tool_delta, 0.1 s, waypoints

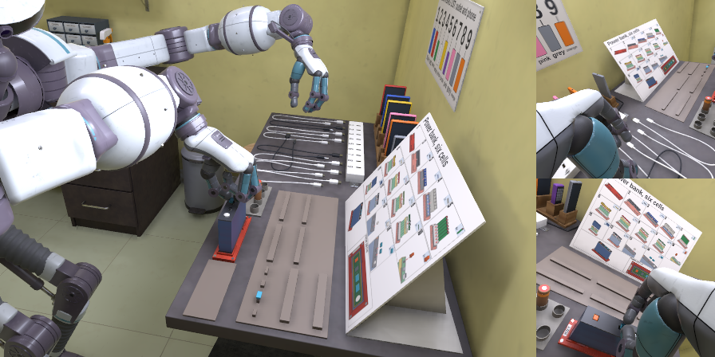R -57 474 721, 1 100 -1, 95 -1 -32, 0, tips 24 45 133, 27 69 136, 9 56 79. L 116 408 1155, -21 95 -22, -73 0 68, 30, tips 21 -32 153, 30 -83 155, 6 -83 154. Base. Camera 578, 2 50 87, 100 -4 0

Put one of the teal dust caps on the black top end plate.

R502499502499503500501t501504498i501495498m500499501 L500500500500499499499t500499500i500500500m500500501 B500500500
